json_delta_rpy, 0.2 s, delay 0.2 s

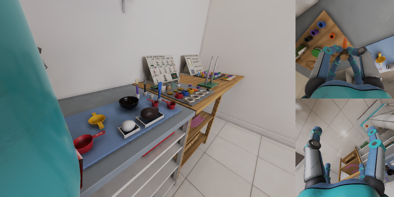R 410 -388 351, 0 0 -100, 1 100 0, 126, tips 0 -73 123, 72 0 123, 0 72 123, -72 0 123. L 36 757 194, 1 0 -100, 94 33 1, 18, tips 0 14 123, 16 0 123, 0 -18 124, -16 0 123. Base. Head 50 25. Camera 136 70 291, 58 69 -42, 76 -64 0

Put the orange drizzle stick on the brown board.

{"right": {"position": {"x": -0.3, "y": 0.0, "z": 0.1}}, "left": {"position": {"x": -13.2, "y": 6.8, "z": 0.5}, "rotation": {"roll": 0.1, "pitch": 0.2, "yaw": 0.4}, "grip": 0.03}}
